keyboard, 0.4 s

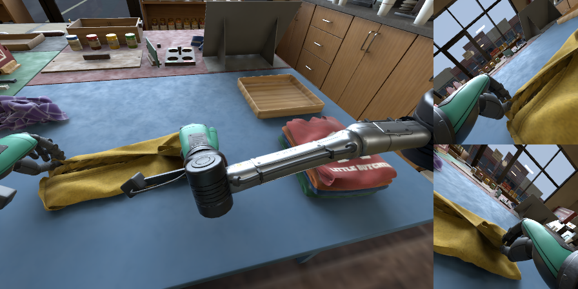R -54 334 303, -9 90 43, -18 -44 88, 0, tips 16 41 124, 22 56 126, 4 53 125, -13 50 121, -28 52 110. L -372 346 280, 2 89 46, -1 46 -89, 0, tips 15 -40 123, 21 -54 125, 4 -54 125, -13 -51 122, -28 -52 109. Base. Head -6 30. Camera 378, 2 71 70, 100 -3 0

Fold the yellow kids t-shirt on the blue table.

R> d3 s14 k7 l2 z13 thumb -1 -8 1 index 0 6 0 middle -1 5 0 ring 0 5 0 little 2 5 0 L> d3 s16 k6 e1 j1 z16 thumb 0 9 1 index 1 -7 1 middle 0 -5 1 ring 0 -5 0 little 0 -8 0
